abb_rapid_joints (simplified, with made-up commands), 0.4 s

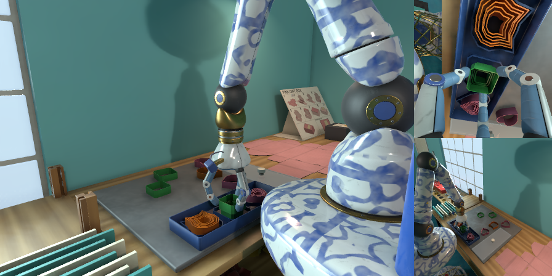R joints -29 20 -11 142 12 19 18, 329 90 54, 0 0 -100, 98 -18 0, 54, tips 0 -34 146, 31 18 146, -30 18 146. Torso joints 515. Base. Camera -122 499 354, 78 -59 -23, -61 -79 -3
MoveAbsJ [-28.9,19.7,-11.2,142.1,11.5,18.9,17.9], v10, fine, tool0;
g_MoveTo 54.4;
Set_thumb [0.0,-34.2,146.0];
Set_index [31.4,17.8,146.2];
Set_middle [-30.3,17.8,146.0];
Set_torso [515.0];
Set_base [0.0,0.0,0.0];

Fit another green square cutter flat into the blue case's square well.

MoveAbsJ [-27.8,21.9,-10.0,142.1,12.7,16.8,17.3], v30, fine, tool0;
g_MoveTo 39.5;
Set_thumb [0.0,-28.6,144.8];
Set_index [22.0,12.3,143.6];
Set_middle [-21.5,13.2,143.6];
